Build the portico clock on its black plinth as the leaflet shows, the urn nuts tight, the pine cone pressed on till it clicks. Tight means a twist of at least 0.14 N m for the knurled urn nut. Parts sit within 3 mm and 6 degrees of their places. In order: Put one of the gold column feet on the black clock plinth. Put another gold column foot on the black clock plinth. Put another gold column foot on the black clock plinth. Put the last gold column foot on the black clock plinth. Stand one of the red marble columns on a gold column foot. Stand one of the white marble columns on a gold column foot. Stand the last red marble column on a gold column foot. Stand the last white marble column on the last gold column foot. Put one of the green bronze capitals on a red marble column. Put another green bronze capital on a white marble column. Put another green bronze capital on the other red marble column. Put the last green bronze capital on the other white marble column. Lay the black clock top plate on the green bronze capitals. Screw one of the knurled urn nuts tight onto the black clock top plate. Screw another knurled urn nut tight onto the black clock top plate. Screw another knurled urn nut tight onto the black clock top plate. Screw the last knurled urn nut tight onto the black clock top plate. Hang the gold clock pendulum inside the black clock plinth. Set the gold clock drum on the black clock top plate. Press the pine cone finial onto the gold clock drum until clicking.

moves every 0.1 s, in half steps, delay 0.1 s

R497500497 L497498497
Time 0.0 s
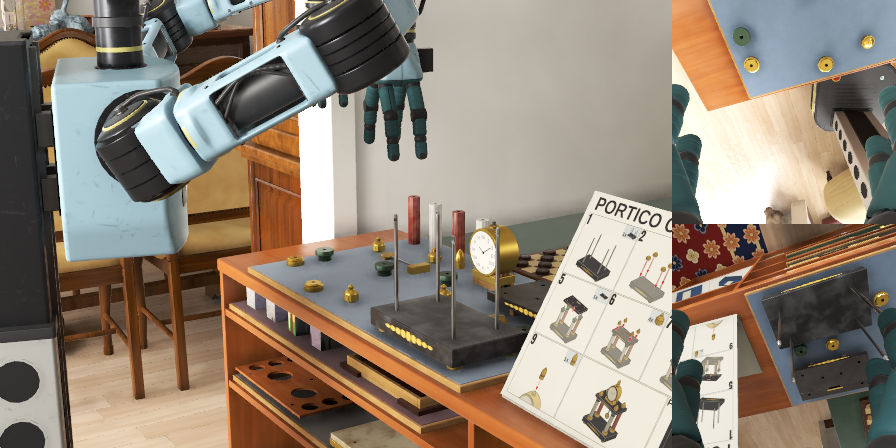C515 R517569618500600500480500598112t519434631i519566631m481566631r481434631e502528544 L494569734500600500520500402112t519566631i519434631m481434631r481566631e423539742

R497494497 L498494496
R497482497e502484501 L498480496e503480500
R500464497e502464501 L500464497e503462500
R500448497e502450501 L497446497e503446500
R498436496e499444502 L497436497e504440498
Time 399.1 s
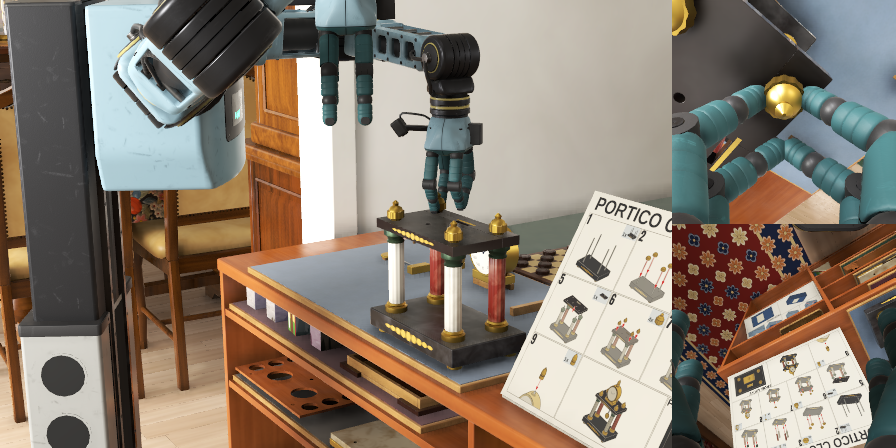C515 R501546555500600500502500600112t519434631i519566631m481566631r481434631e470520491 L540600659500600500556500583017t519516630i519483631m481496626r481506626e500540724

L480498487500634500500i500532482r500482489
L478498490500632500500i500532483r500482490
L476498494500632500500t500480491i500531483m500517490
L476498498500632500500i500531484r500483490
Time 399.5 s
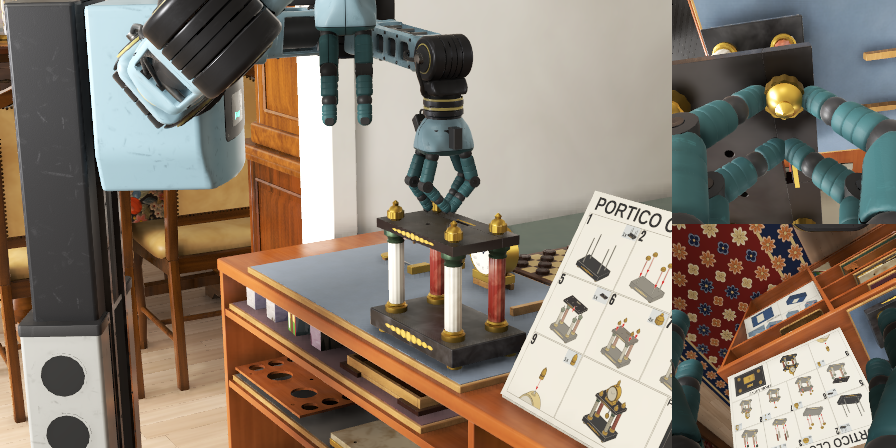C515 R501546555500600500502500600112t519434631i519566631m481566631r481434631e470520491 L537600657500600500599500515017t519517630i519483631m481495626r481506627e500540724

L476498503500632500500
L477498508500634500500
L480498512500634500500t500480492i500530485m500516491r500484491e487492511
L483498516500632500500
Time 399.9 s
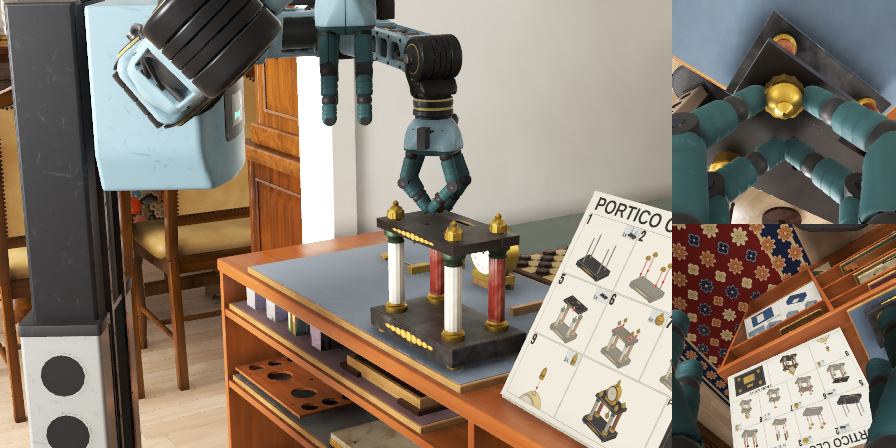C515 R501546555500600500502500600112t519434631i519566631m481566631r481434631e470520491 L533600658500600500578500438018t519517630i519483631m481495627r481506627e498539726

L486498517500632500500t500481492
L490498519500632500500i501529485m500515491r500485491
L493498521500634500500m500514492r500485492
L498498521500634500500t500482493i501528486r500486492
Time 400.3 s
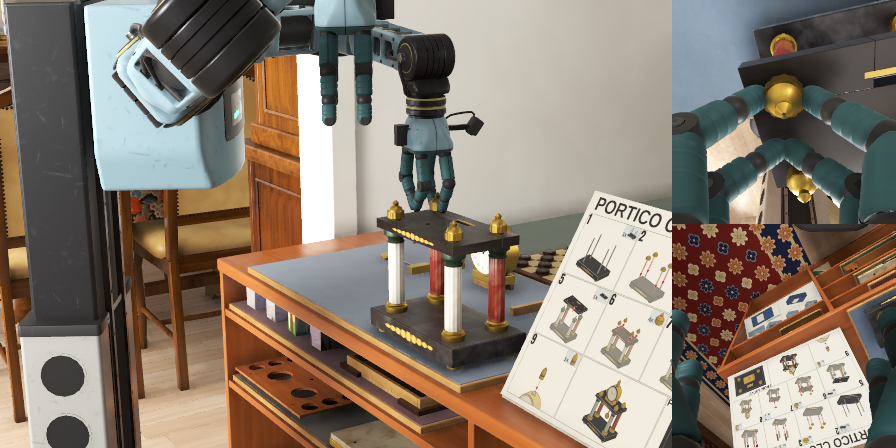C515 R500546555500600500502500600112t519434631i519566631m481566631r481434631e470520491 L532600662500600500508500400018t519517630i519483631m481495627r481506627e495539728

L502498522500632500500e489494508
L506498519500632500500e493490505
L508498518500632500500t500483493i501527487m500513493r500487493
L513500514500634500500i501527487
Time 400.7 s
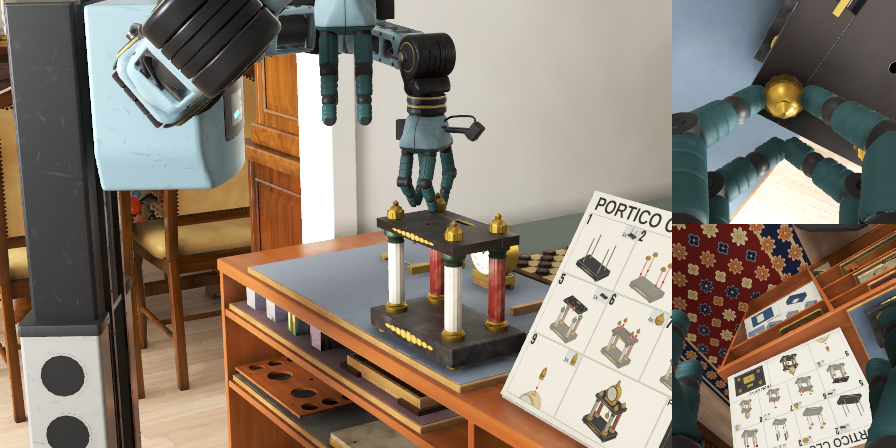C515 R501546555500600500502500600112t519434631i519566631m481566631r481434631e470520491 L533600665499600500433500426018t519517630i519483631m481495627r481506627e493538730

L517500511500634500500i501526487m500512493r500488493
L517498507500634500500i501526488r500488494
L519498503500632500500
L519498499500632500500t499484494i501526488
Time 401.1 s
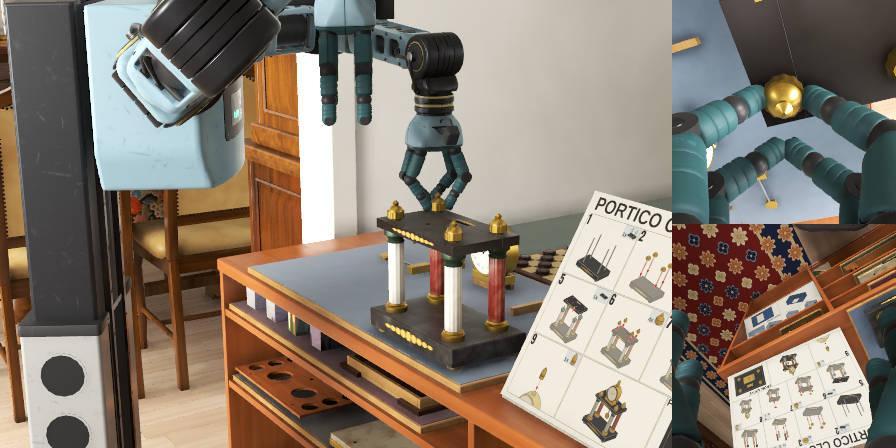C515 R501546555500600500502500600112t519434631i519566631m481566631r481434631e470520491 L536600667499600500400499498018t519517630i519483631m481495627r481506627e493538729

L519498494500630500500i501526488m500511494e516492491
L515498492499620497500i501526488
L512498491499602497500t500484494i501525488r500489494
L506498494500566500500i501525488
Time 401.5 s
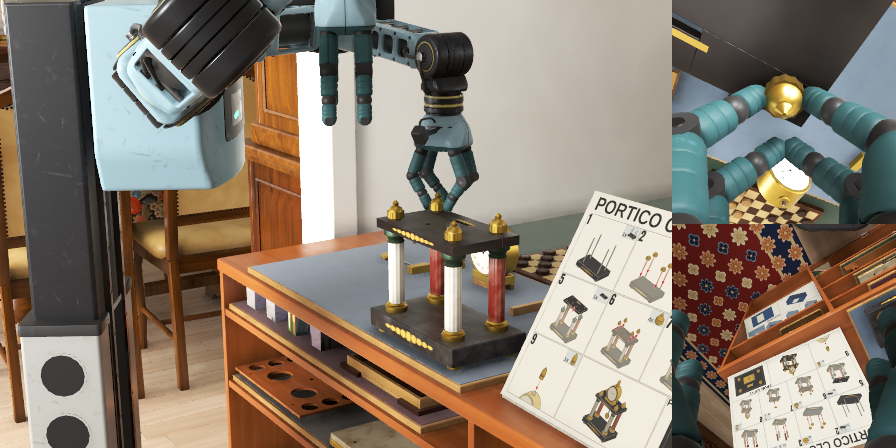C515 R500546555500600500502500600112t519434631i519566631m481566631r481434631e470520491 L539600666500600500425500566018t518517631i519483631m481495627r481506627e495538728

L502498496500532500500i501525488
Lt500485494i501524489m500510495
Li501524489
Li501524489r500490495
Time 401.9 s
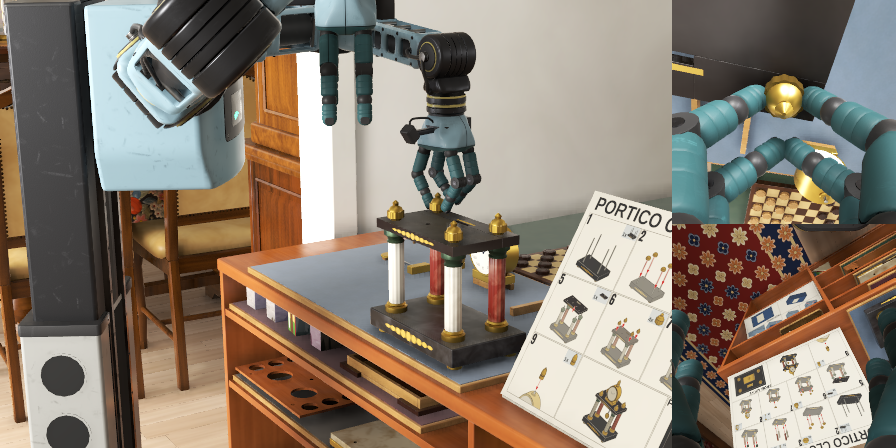C515 R500546555500600500502500600112t519434631i519566631m481566631r481434631e470520491 L540600665500600500435500576018t518517631i519483631m481495627r481506627e496538727

Lt500488496i501519492m500508496r500492496
L497500501500496500500t500496499i500506498m500503499r500497499
L496498503500488500500t500501500i500499500m500499500r500501500
L493498505500462500500t500503500i500497500m500497500r500503500
L489500508500432500500t500505500i500495500m500495500r500505500
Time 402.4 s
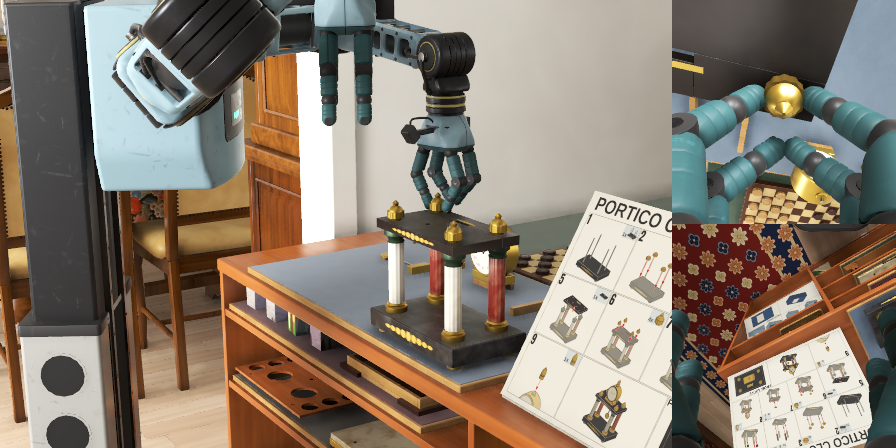C515 R500546555500600500502500600112t519434631i519566631m481566631r481434631e470520491 L540600665500600500429500570022t518519631i519481631m481493628r481508628e496538728

L485500508500402500500t500507500i500494500m500488502r500511502
L480500507500384500500t500504500i500496500m500486503r500512503
L478498504500374500500m500488503r500511503
L477498501500370500500m500492502r500508502e492496507
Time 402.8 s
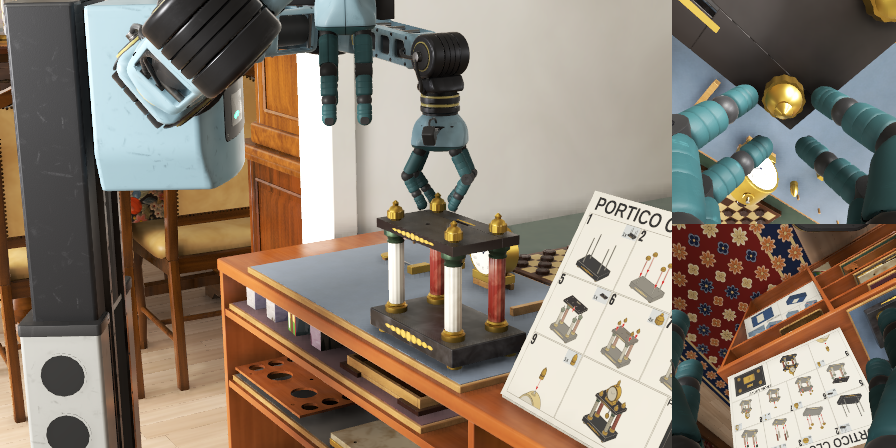C515 R500546555500600500502500600112t519434631i519566631m481566631r481434631e470520491 L537600667500600500401500512032t518524631i519476631m481481630r481519630e493539729

L479500498500368500500
L479500493500368500500
L481500490500368500500m500498500
L483498486500368500500
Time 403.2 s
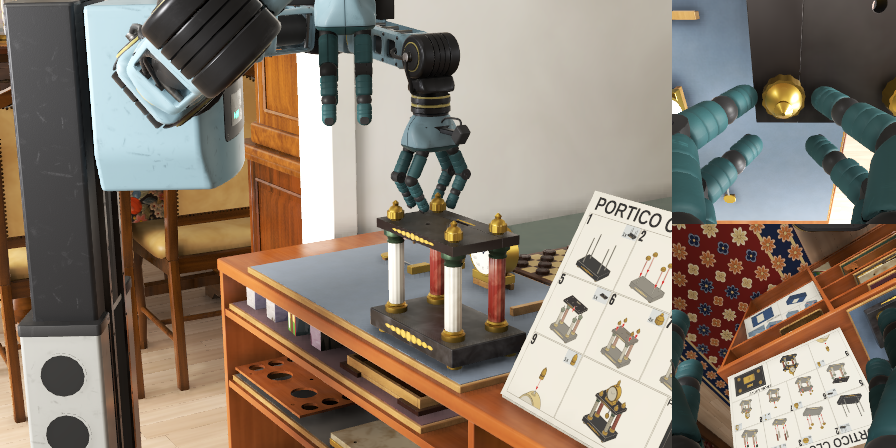C515 R500546555500600500502500600112t519434631i519566631m481566631r481434631e470520491 L533600666500600500423500436032t518524631i519476631m481477631r481523631e493538730

L486498483500368500500
L490500481500368500500e510500494
L495500479500368500500e514498491
L498500478500368500500e517494489
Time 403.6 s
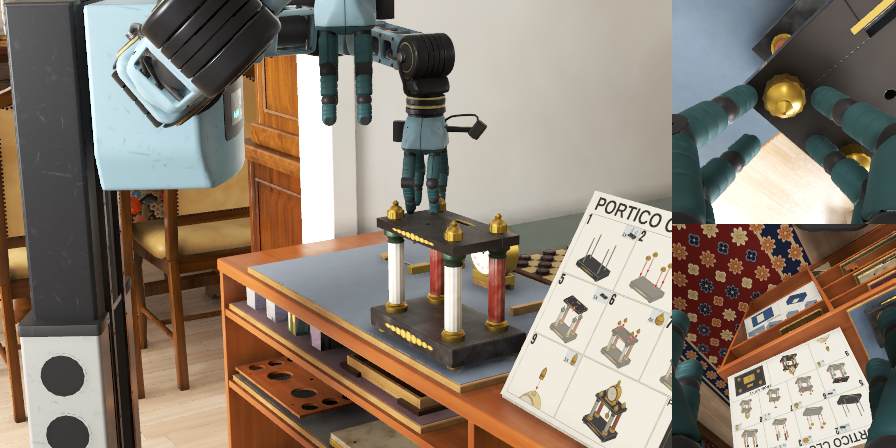C515 R500546555500600500502500600112t519434631i519566631m481566631r481434631e470520491 L532600662499600500494500400032t518524631i519476631m481476631r481523631e494539729

L502500479500366500500
L506498481501366498500
L511498483500368500500
L512498486498368499500
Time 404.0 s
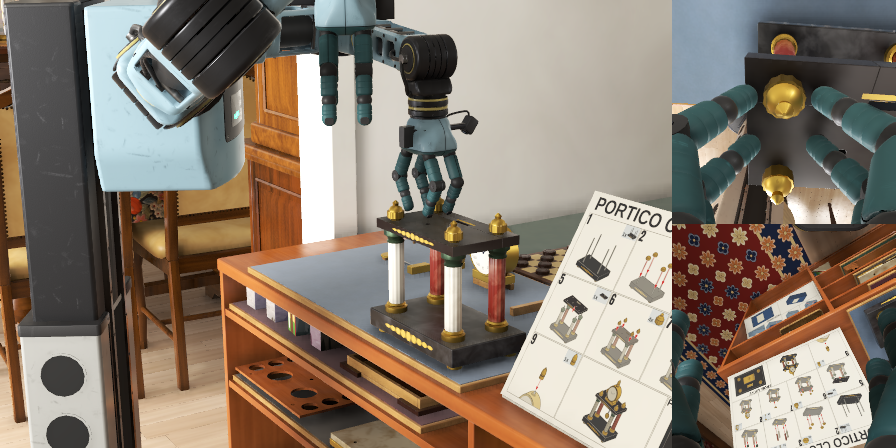C515 R501546555500600500502500600112t519434631i519566631m481566631r481434631e470520491 L533600659500600500569500427032t518524631i519476631m481476631r481523631e497539726

L515498490498368499500
L517500493500368500500
L519500499500368500500e513496489
L520500502500368500500e510494490
